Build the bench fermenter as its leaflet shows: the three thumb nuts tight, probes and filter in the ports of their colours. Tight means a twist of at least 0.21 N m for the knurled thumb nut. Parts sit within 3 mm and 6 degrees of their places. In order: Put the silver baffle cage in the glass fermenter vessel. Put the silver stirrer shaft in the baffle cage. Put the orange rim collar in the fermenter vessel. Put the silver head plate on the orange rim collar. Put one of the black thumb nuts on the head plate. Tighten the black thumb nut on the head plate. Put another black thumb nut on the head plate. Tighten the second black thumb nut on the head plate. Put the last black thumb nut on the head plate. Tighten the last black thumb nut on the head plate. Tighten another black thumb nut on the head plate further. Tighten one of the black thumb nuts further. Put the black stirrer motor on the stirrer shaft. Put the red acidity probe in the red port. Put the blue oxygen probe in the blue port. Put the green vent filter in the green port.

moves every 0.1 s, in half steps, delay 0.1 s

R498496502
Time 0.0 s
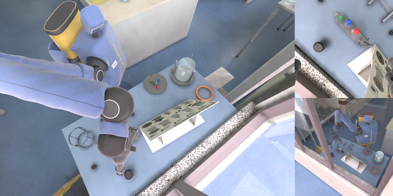C565 R481656261500600500523500597153t500408677i515590678m485590678e381579312

R498498502
R499500504
hold
R498496502e498498490
Re496496486
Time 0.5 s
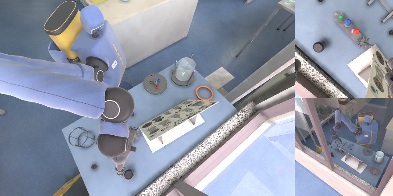C565 R481656261500600500523500597153t500408677i515590678m485590678e381579312

Re496496484
Re496496484
Re493494483
Re493494481
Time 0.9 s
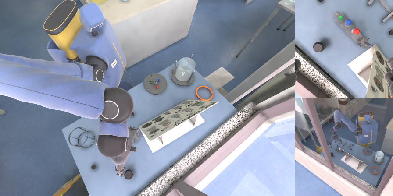C565 R481656261500600500523500597153t500408677i515590678m485590678e380577310

Re493494479
Re492494477
Re492492477
Re492490477
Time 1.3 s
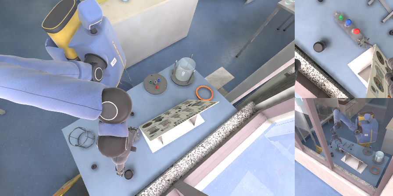C565 R481656261500600500523500597153t500408677i515590678m485590678e379575307

Re492490475
R499498504e492490475
R499498504e492488473
Re492486473
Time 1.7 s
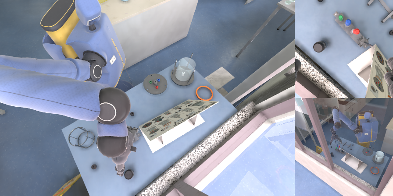C565 R481656261500600500523500597153t500408677i515590678m485590678e377571301

Re492486471
Re492486471
Re492486471
R499496504e492486473
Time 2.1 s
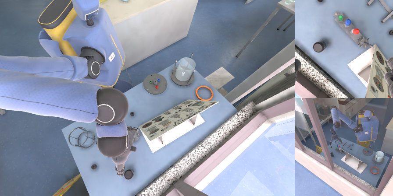C565 R481656261500600500523500597153t500408677i515590678m485590678e375568298

Re494486473
Re494486473
Re494486473
Re496484474
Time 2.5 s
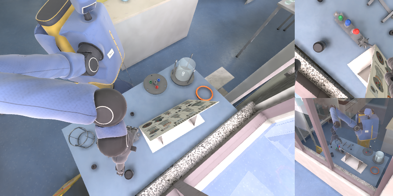C565 R481656261500600500523500597153t500408677i515590678m485590678e374564293

Re496484474
R499496504e496486474
Re496486474
Re496484476
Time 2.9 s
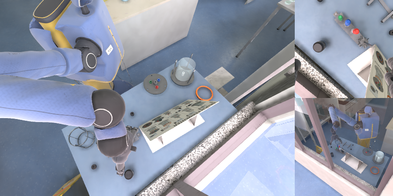C565 R481656261500600500523500597153t500408677i515590678m485590678e374560288

Re498484476
Re498488474
R499496504e496486476
R499496504500500498500e497486478
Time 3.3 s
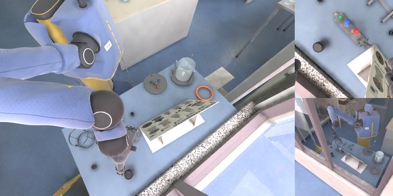C565 R481656261500600500523500597153t500408677i515590678m485590678e373556284

Re499486478
Re501486478
Re503486477
Re503486477
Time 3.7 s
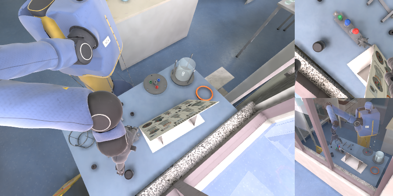C565 R481656261500600500523500597153t500408677i515590678m485590678e373551280

Re503484479
R499496504e503484479
Re503486479
Re503486479
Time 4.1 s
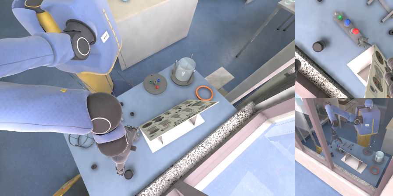C565 R481657261500600500523500597153t500408677i515590678m485590678e374547276

Re503486479
Re503486479
Re503486481
R499494504e503486481
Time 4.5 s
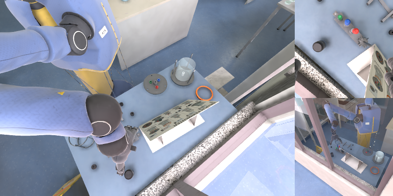C565 R481657261500600500523500597153t500408677i515590678m485590678e375543272

Re503486481
Re505484481
Re505488483
Re504490485
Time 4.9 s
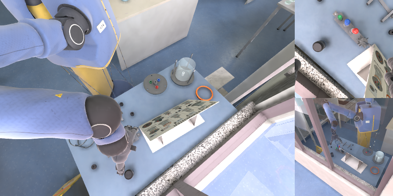C565 R481656261500600500523500597153t500408677i515590678m485590678e376537268

Re502492488
Re502492490
Re502496490
Re502496490
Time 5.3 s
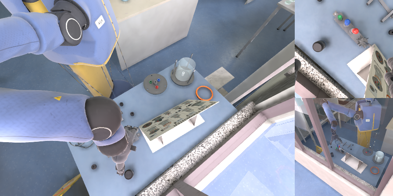C565 R481656261500600500523500597153t500408677i515590678m485590678e377535266

Re503496491
Re501496492
hold
R499494504e501498494
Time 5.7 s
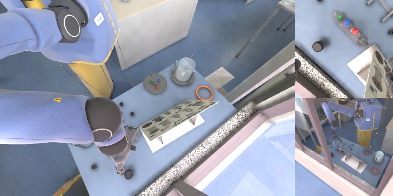C565 R481656261500600500522500597153t500408677i515590678m485590678e378534265

R499494504
hold
hold
hold
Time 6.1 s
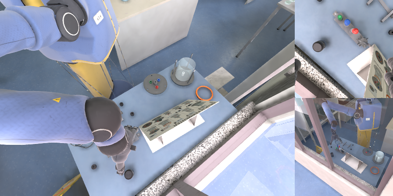C565 R481656261500600500522500597153t500408677i515590678m485590678e378533265

hold
B500501499
B500505492
B501512481
B502520470
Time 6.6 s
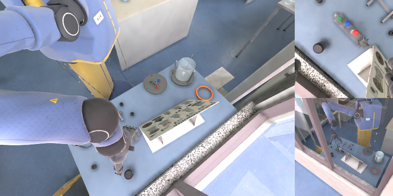C565 R478656261500600500524500597153t500408677i515590678m485590678e376533266

B503527459
B503534449
B504540440
B505544433
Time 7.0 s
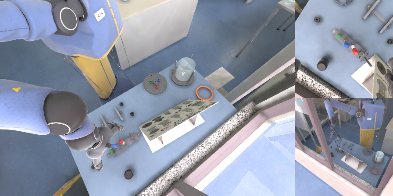C565 R457656265500600499537500593153t500408677i515590678m485590678e359532281

B506548427
B506551423
B507552421
B507551422
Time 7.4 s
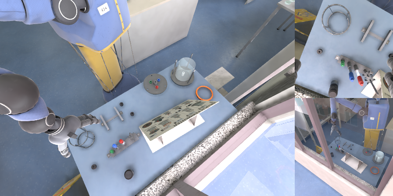C565 R424656277500600500556500583153t500408677i515590678m485590678e333533313

B506550423
B506548426
B505545432
B504540440
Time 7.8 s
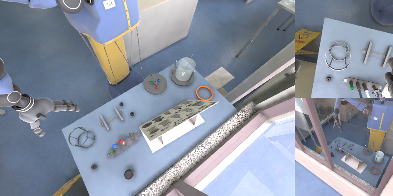C565 R394656296500600499573500568153t500408677i515590678m485590678e313533352

B503534449
B503528458
B502520469
B501512481
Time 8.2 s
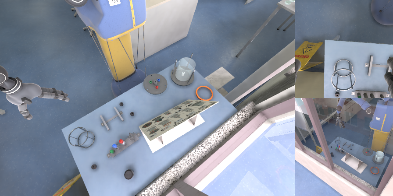C565 R378656312500600499582500557153t500408677i515590678m485590678e304533382

hold
hold
hold
hold
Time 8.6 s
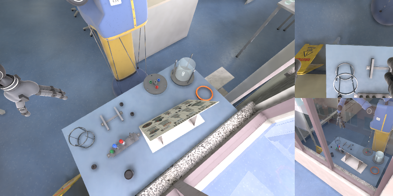C565 R375656314500600499584500555153t500408677i515590678m485590678e303533388

hold
hold
hold
hold
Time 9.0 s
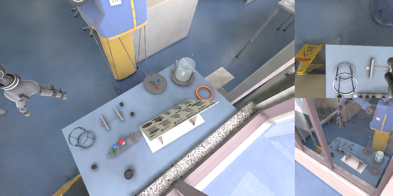C565 R375656315500600499584501555153t500408677i515590678m485590678e303533389

hold
R500496502
R502490500500504500500
R505482493500510500500e509490495
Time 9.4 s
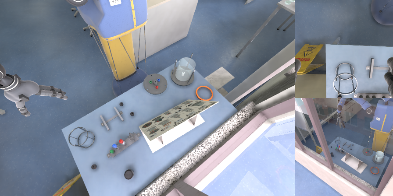C565 R375656314500600499584500555153t500408677i515590678m485590678e303533388

R508474487500518500500e517480493
R513466480500524500500e525474490
R518458473498528500500e530470487
R521454468498530500500e536464486
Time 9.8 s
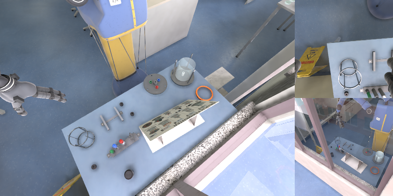C565 R377650310500600500591500542153t500408677i515590678m485590678e307528387

R529450465500534500500e542462482
R535448466500534500500e547464479
R542450467500534500500e547466477
R544454469500532498500e547470477
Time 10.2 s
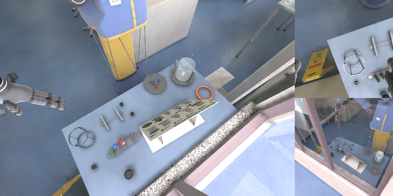C565 R384640302499600499598501518153t500408677i515590678m485590678e317519384

R544458471500528498500e543474477
R543462477500524498500e539480480
R538470484502520498500e533486481
R531478489502516498500e526492484
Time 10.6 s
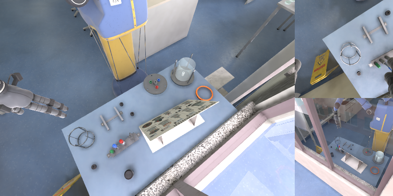C565 R394632296499600500600501496153t500408677i515590678m485590678e329510379

R521484493500510498500e514498488
Re505504491
R503494504
hold
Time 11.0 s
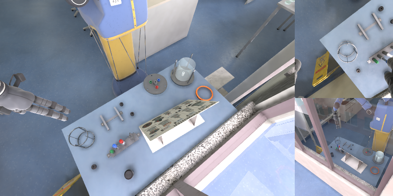C565 R397630294500600500600500491153t500408677i515590678m485590678e331509378

hold
hold
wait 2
R501494506
R501494508
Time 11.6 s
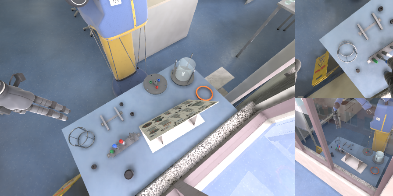C565 R397630294500600500600500491153t500408677i515590678m485590678e331509378

hold
hold
hold
hold
hold
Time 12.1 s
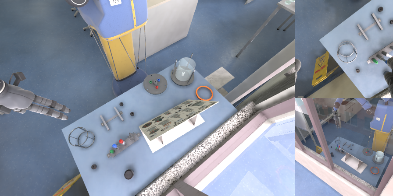C565 R397630295500600500600500491153t500408677i515590678m485590678e331509379

R499496504
R497496505
R494496503500502500500
R494496503
R492496503498502500500
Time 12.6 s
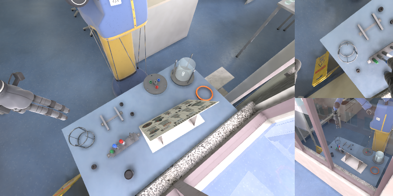C565 R396629295500600500600500491153t500408677i515590678m485590678e330510379

R490496503
R488494504500502498500
R486494502500502498500
R484496502498504498500
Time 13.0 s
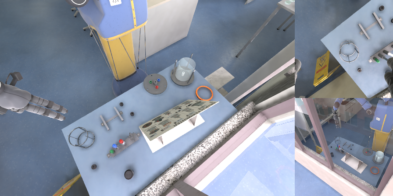C565 R394629295501600500599499490153t500408677i515590678m485590678e328510380

R484496502
R483496505498504498500
R483496505
R480496503500504498500
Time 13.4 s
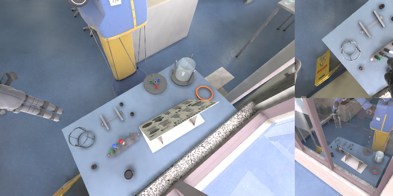C565 R390629294502600498599497487153t500408677i515590678m485590678e325512382

R480496503500504498500
R478498503498504498500
R476498504498504498500
R475498506500506498500
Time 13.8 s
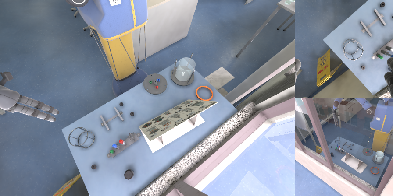C565 R386629294504600498599496484153t500408677i515590678m485590678e321514385

R475500506500506498500
R476498504497504496500
R474500504497504496500
R473502506500506498500
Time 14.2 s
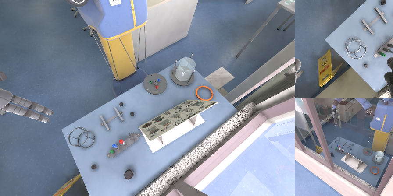C565 R380630295506600497598493481153t500408677i515590678m485590678e315517388

R473504506500506498500
R475504506499506496500
R473504506499506496500
R473506506497506496500
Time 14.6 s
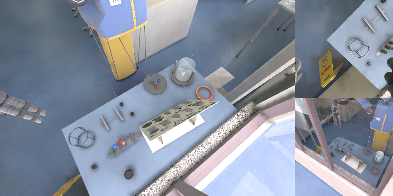C565 R373631295509599496597490476153t500408677i515590678m485590678e309521392

R475508508497504496500
R475510510499504496500e471532508
R475510508499506496500e471536507
R477512506499506496500e473536508
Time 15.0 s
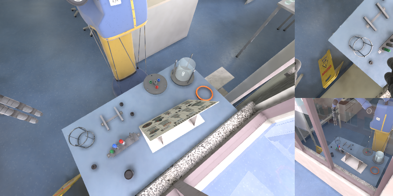C565 R368633296512599495595487473153t500408677i515590678m485590678e304525395

R477514508501506496500e475534508
R479514509501504496500e475536506
R481514509499504496500e473536508
R483518509499504496500e473538508
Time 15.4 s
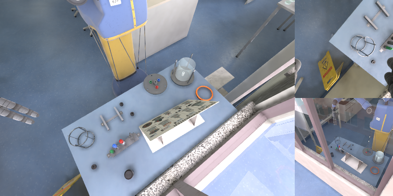C565 R362637297516599494593483469153t500408677i515590678m485590678e296534399

R483520509499504494500e475540506
R485520508501504494500e477540506
R487522508501504494500e478542503
R491522507501504496500e478544501
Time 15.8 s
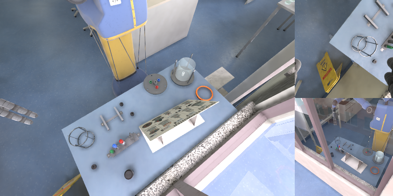C565 R359642298521598494592479466153t500408677i515590678m485590678e291542401

R493524507501504496500e480544499
R495526507501502494500e480544501
R497526507501502494500e480546501
R499526508501502496500e482546499
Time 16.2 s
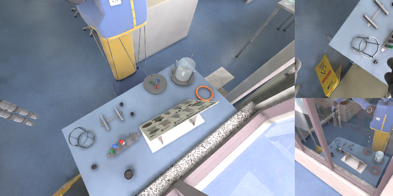C565 R357648299524597494590475464153t500408677i515590678m485590678e288549402

R503526508501502496500e485544496
R507526505501502494500e485546496
R509526505501500494500e487548494
R509526505501500496500e489546492
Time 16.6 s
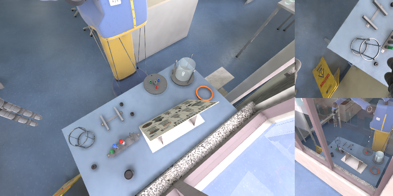C565 R358654300529596495588472462153t500408677i515590678m485590678e284558402

R513528504501500496500e490548489
R516526502501500494500e492546489
R519526503501498494500e494544489
R519526503501498496500e498544484
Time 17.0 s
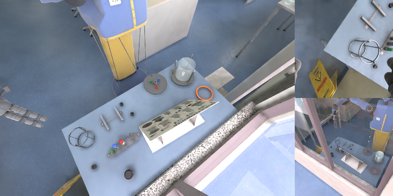C565 R361662300533594496587468462153t500408677i515590678m485590678e282570400

R522526501501498496500e499542482
R526524500501498496500e499542482
R526522500499498496500e503538481
R528520500499496496500e505540479
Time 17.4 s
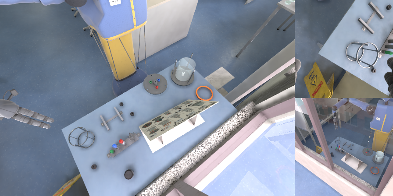C565 R365667300536593498586466463153t500408677i515590678m485590678e282577397

R530518499499496496500e505542479
R532518499501496496500e507536477
R534518499502496498500e508530474
R534516497500496498500e510532474
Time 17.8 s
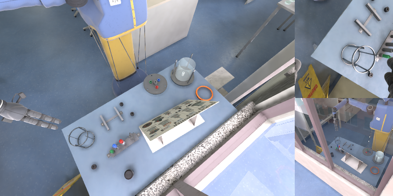C565 R371672299539592499586463465153t500408677i515590678m485590678e282585393

R536512497500496498500e510532474
R536510497500494498500e514528472
R538512496500494498500e512528472
R538508494498494498500e514522474
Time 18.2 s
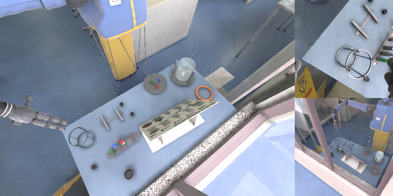C565 R379676298540591501587462468153t500408677i515590678m485590678e285591388

R540506496498494498500e514518474
R538504496500494498500e516518471
R538502496498494498500e516518473
R538500494498494500500e518514471
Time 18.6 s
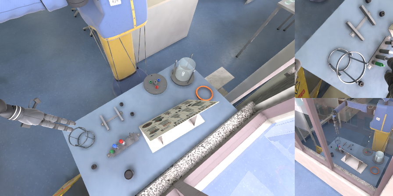C565 R387679296542591502588461472153t500408677i515590678m485590678e288596382

R538500494498494500500e520510471
R538500494498494500500e522508470
R536496495496494501500e518506473
R536492495496494501500e520504473
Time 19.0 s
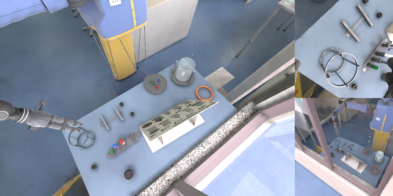C565 R395680294541591503589460477153t500408677i515590678m485590678e292598376

R534492495498494502500
R532494495498494502500
R530494495496494503500
R528494496497494505500
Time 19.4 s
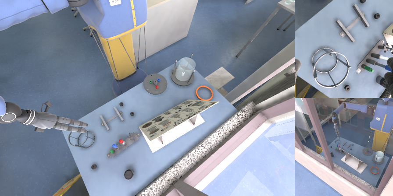C565 R402679292540592504590461482153t500408677i515590678m485590678e296599370

R528494496499494504500
R524494496499494504500
R522494497499496504500
R518494499499496506500
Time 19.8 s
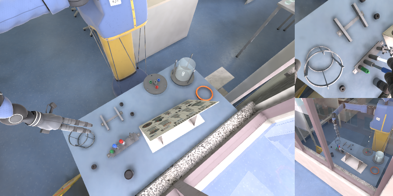C565 R408678290537593504592464487153t500408677i515590678m485590678e301599363

R514494500499496506500
R514494500499496506500
R510496498499498508500
R510496498499498508500
